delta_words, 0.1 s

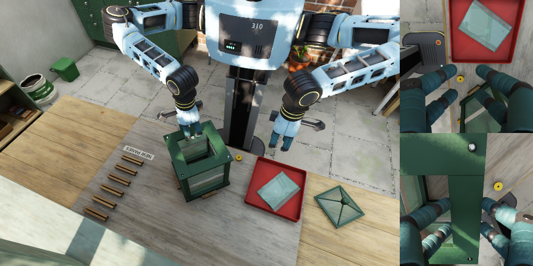R -65 601 453, 0 100 -1, -38 1 92, 32, tips 19 -24 130, 19 24 130, -19 24 130, -19 -24 131. L 221 578 385, -1 100 0, -38 0 -92, 22, tips 18 19 131, 19 -19 131, -19 -19 131, -19 19 131. Camera 810, -4 80 59, 100 5 0

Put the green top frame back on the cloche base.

R down 6 tipnear 1 close 15t500520493i500470487m500471487r500531486 L right 0 open 1t500500500i500499500m500500500r500500500
